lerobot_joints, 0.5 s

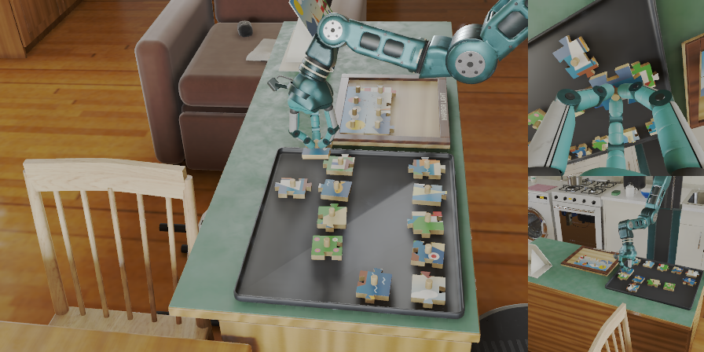R joints 20 32 71 25 -78 135, 570 -141 100, -7 -3 -100, -90 -43 8, 8, tips 0 -12 152, 10 6 152, -11 6 151. Torso joints 748. Base. Camera 618 1096 879, 5 -82 -57, -100 0 -7
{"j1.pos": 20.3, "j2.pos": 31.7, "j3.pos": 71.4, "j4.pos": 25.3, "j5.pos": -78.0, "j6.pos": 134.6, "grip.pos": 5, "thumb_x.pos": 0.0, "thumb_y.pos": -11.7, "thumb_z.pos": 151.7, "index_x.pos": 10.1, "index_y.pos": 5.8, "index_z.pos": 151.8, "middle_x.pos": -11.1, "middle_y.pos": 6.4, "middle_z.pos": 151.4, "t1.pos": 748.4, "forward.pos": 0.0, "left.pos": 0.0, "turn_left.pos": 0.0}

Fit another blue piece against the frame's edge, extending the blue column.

{"j1.pos": 43.1, "j2.pos": 22.0, "j3.pos": 83.3, "j4.pos": 34.8, "j5.pos": -91.5, "j6.pos": 115.7, "grip.pos": 0, "thumb_x.pos": 0.0, "thumb_y.pos": -4.7, "thumb_z.pos": 148.2, "index_x.pos": 1.1, "index_y.pos": -0.2, "index_z.pos": 146.8, "middle_x.pos": -3.6, "middle_y.pos": 1.4, "middle_z.pos": 147.4, "t1.pos": 748.4, "forward.pos": 0.0, "left.pos": 0.0, "turn_left.pos": 0.0}
